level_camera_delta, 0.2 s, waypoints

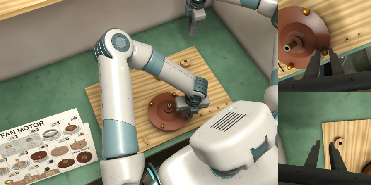R 228 951 823, 0 100 0, 20 0 -98, 27. L 186 1045 414, 0 100 0, 99 0 14, 26. Base. Camera 1128, -2 89 45, 100 3 0

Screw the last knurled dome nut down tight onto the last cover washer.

R500500500 L500500500500535500474 B500500500
